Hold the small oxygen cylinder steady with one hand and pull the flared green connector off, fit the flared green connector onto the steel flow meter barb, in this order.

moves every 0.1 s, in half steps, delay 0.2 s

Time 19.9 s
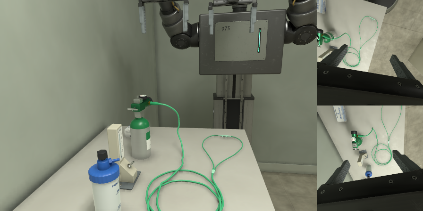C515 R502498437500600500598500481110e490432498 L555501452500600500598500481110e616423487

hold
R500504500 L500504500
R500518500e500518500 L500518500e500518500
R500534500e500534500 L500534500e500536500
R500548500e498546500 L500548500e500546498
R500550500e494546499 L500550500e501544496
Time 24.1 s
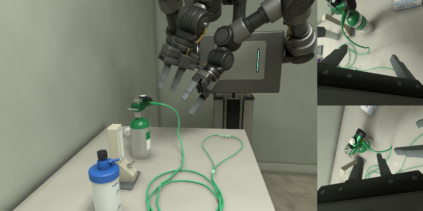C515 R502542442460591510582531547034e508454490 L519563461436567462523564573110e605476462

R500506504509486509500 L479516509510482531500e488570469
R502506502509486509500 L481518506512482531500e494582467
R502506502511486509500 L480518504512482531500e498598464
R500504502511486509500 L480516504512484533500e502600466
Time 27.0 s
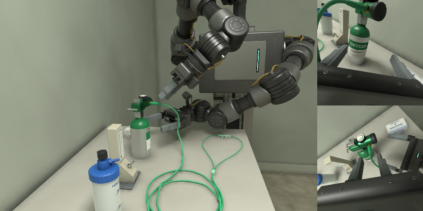C515 R499548444431570516542521589034e528464480 L489575456415505448448500585110e598545457

L462498440
L462500456498500502500
L466500472
L473500481500500500500
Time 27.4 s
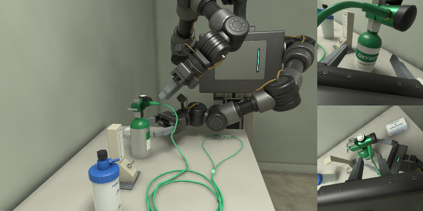C515 R499549444431570516541521589034e528464479 L482575443415504448448500585110e601551457

L482500488
L491502493
L496500499
hold
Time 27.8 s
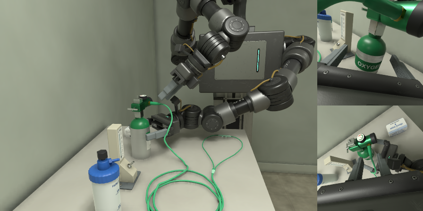C515 R499549444431570516542521589034e528464479 L477575439415504448448500585110e597552460

hold
L500500500500500500460
L500500500500500500460
L500500500500500500460
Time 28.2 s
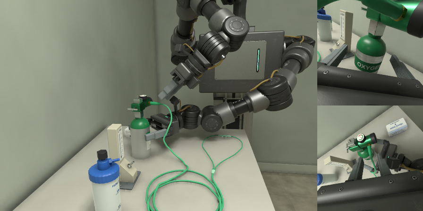C515 R499549444431570516542521589034e528464479 L477575439415504448448500585108e597552461

L500500500500500500460
L500500500500500500460
L500500502500502500460
L500500502500502500490
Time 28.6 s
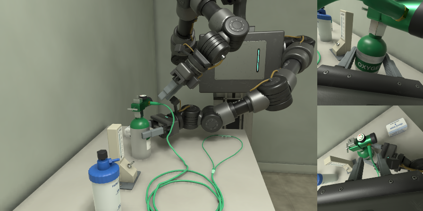C515 R499549444431570516542521589034e528464479 L477575439415504448448500585064e597552461

L500504502500500500490
L500508502500500500490
hold
hold
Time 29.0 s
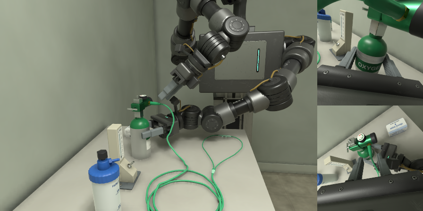C515 R499548444431570516542521589034e528464479 L477575439415504448448500585064e597552461

hold
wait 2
R488508503
R477518507
R469524510
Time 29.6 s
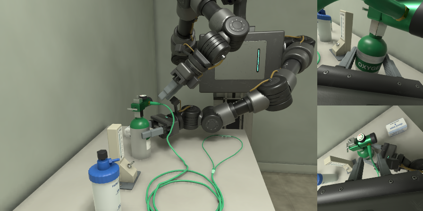C515 R499549444431570516541521589034e528464479 L477575439415503448448500585064e596552461

R467524510
R473520507
R479516507e473510495
R486510504
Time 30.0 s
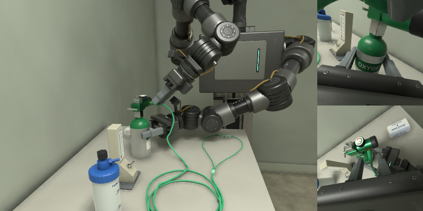C515 R493553447431570516541521589034e522465478 L477575439415503448448500585064e597552461

R492506503
R496502500
hold
R498500500500500500466
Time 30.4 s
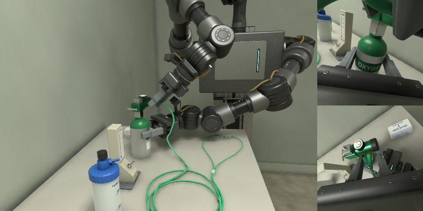C515 R490555447431570516542521589034e518467478 L477575439415503448448500585064e596552461

hold
hold
R500500498
hold
hold
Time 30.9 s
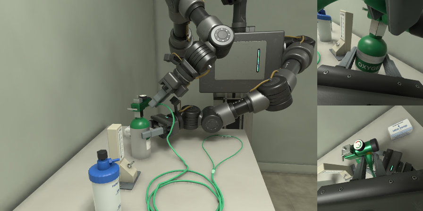C515 R490555447431570516542521589012e518466478 L477575439415503448448500585064e597552461

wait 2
R504500498
R507500495 L498510502500500498500
R511500493 L496510502500500496500
R511500493498500500500
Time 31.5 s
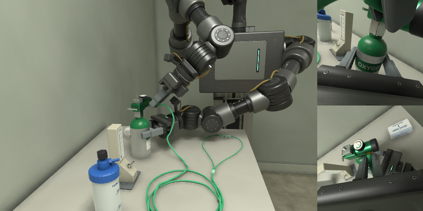C515 R491555447431570516542521588012e519467478 L477575439415503448448500586064e597553461

R509500493488500503500e511492505
R505500493477498509500e515486508 L496508502500500496500
R503500496471498514500
R505500493469500514500
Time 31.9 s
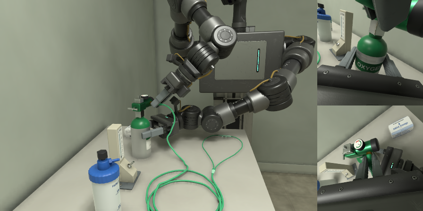C515 R492555447428569511541530586011e521466478 L477575439415504448448501585064e597552461

R505500493469500514500 L496508502
R505500495473500511500
R506500497494498501500
R504500498519498490500
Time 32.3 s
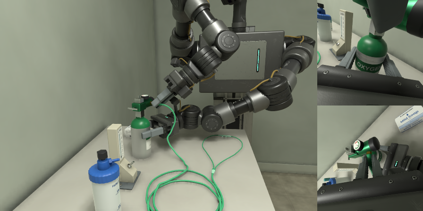C515 R492555446421562497537551578011e523466478 L477575439415504448448501585063e597552461

R504500498530500484500
R506502497534500484500
R508502499534498484500
R508502499532498482500
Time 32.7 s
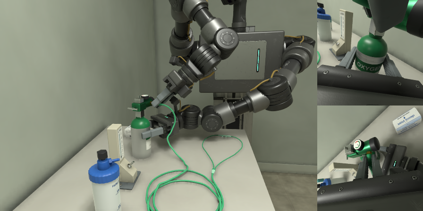C515 R492555446426567507541536584011e521466478 L477575439415504448448500585063e597552461

R506500499532498482500e493518489
R504500500523498487500
R506502497498498500500
R505502495477498511500e507482511
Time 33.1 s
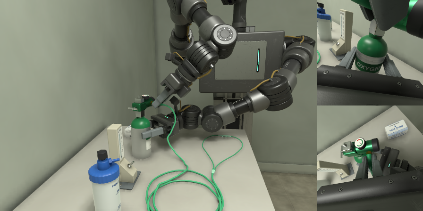C515 R493555447434572523543511589011e520468476 L477575439415504448448500585063e597552461

R505500495469498514500
R503500494465498514500e516480514
R503500494465498514500e526482511
R505498493465500514500
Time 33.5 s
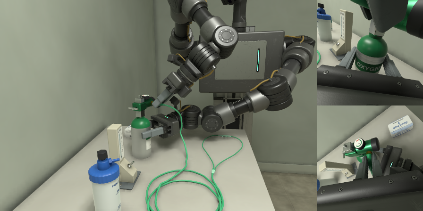C515 R493556446428568509541531586011e521466478 L477575439415504448448500585063e597552461

R505498495467500514500
R505498495469498514500
R505498495479498511500
hold
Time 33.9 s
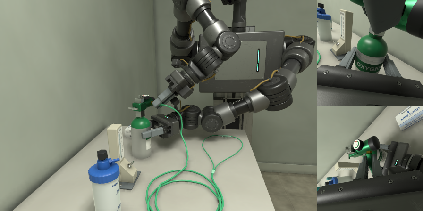C515 R493556446422562496537552577011e524465479 L477575439415504448448500585063e597552461

R506500497498500500500
hold
R504500498502500498500
R506500497513500492500
R506500497527498487500
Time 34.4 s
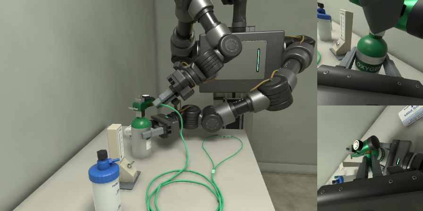C515 R493555446420559492535558573011e526465478 L477575439415504448448500586063e597552461

R506500497532498484500
R506500497534498484500
R506502497534500484500
R506502497534498484500e491516491
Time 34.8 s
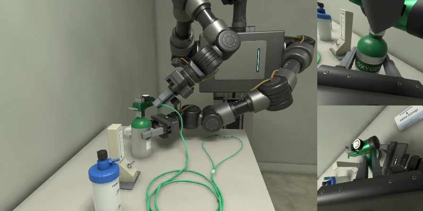C515 R493555446424565502539543581011e523465478 L477575439415504448448500586063e597552461

R506502497532498484500
R504502500528498484500e490520487
R504502498507498495500
R503502496483498508500e505488507
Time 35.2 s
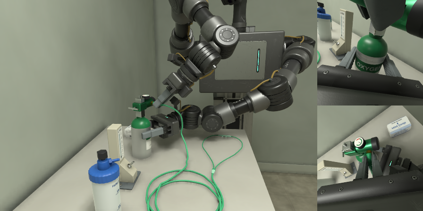C515 R493555446432571519543518589011e521468477 L477575439415504448448500586063e597552461

R503502494469498514500
R505500493465498514500e516480514
R503500492465498514500
R503498494467498514500e525490507
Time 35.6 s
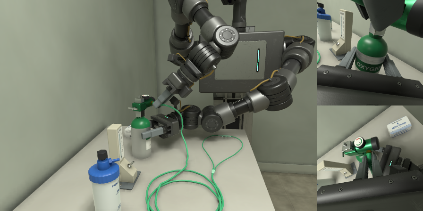C515 R493556446429569512542528586011e522466478 L477575439415504448448500585063e597552461

R503498494467498514500
R505498493469498514500
R505498495492500503500
R506500497517500492500
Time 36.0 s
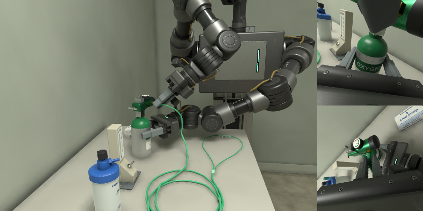C515 R493556445422562496537552577010e526465478 L477575439415504448448500585063e597552461

R504500500531500486500
R504500501532498484500
R506500499534498482500
R506500499534498484500e489514491
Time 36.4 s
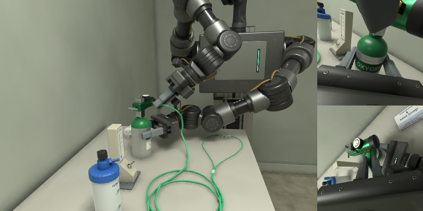C515 R493556445425566504540540582010e523465478 L477576439414505448448500586063e597552461

R506500499534498484500
R506502499530498484500e492522485
R506502499519498490500
R504502498507498495500
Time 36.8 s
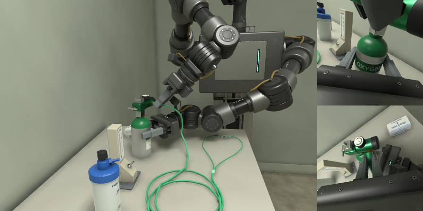C515 R494556446432571519543518589011e521468477 L477576439415505448448500586063e597552461

hold
hold
R503500496487498506500 L496506502498498498500
R501500496473498513500e508480513 L496506502498494498500
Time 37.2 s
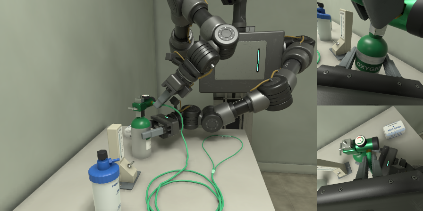C515 R494556446435572524543508590010e520470475 L477576439415504448448500585063e597552461

R501500496468498516500 L496506502498494496500
R501500496466498516500e520482512 L496506502498494496500e492512513
R503500496466496518500 L496506502500496498500
R503498496466496518500e531490506
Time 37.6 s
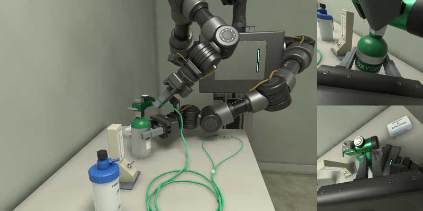C515 R493556446428569511541528587010e522466478 L477576439416504446446501584063e596553462

R503498496466498516500
R501498496468498516500
R504498498479498511500
R504498498494500503500
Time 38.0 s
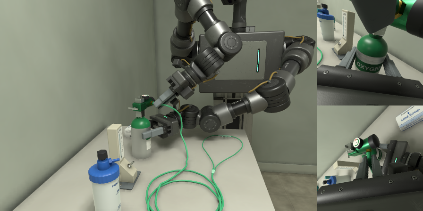C515 R493556445420560495535553577010e527466478 L477576439417504444444501583063e596554462

R504498500511500493500
R504500501525500487500
R504500501532500484500
R506500501534500482500
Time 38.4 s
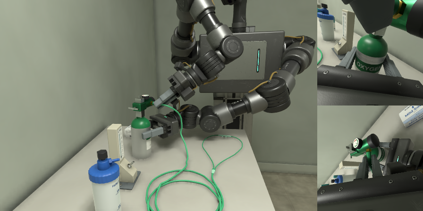C515 R493556445420560495535553577010e526465478 L477576439417505444444500583063e596554462

R506500499534500482500 L496506502
R506500499534500484500
R504500500534500482500e486518488
R506500499530500482500e484524484
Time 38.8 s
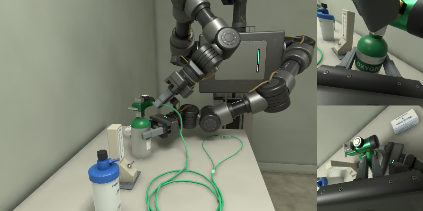C515 R494556446428569511541528587010e523466478 L477576439417505445445500583063e596554462

R504500500519500490500
R504500500506498497500
R504500498489498505500
R503500496473498511500e509482511
